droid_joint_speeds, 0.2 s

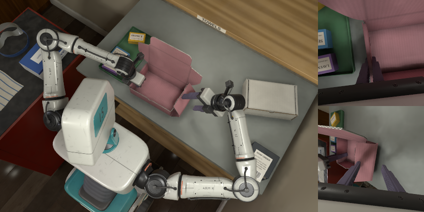R joints 114 63 -95 103 -48 77 -138, 427 -172 94, 0 61 -79, -1 -79 -61, 71. L joints 128 33 -110 119 107 -76 80, 403 109 17, 21 0 -98, 0 -100 0, 9. Torso joints 199. Base. Camera -35 -298 1204, 31 20 -93, 53 -85 0

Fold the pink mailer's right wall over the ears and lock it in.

[-0.17, -0.04, 0.03, 0.19, 0.00, -0.37, 0.07, 0.38, 0.00, 0.00, 0.00, 0.00, 0.00, 0.00, 0.00, 0.95, 0.000, 0.000, 0.000, 0.00]
